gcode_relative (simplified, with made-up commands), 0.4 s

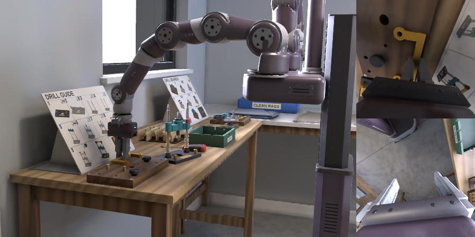R 51 -462 306, 0 0 -100, 96 -27 0, 94. L 563 139 36, 0 0 -100, 100 1 0, 15. Base. Camera -156 1529 407, 34 -93 -15, -94 -35 2

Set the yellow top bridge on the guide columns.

T2 G91 G1 X-0.6 Y0.0 Z11.8 A0.0 B0.0 C0.0 S0.4
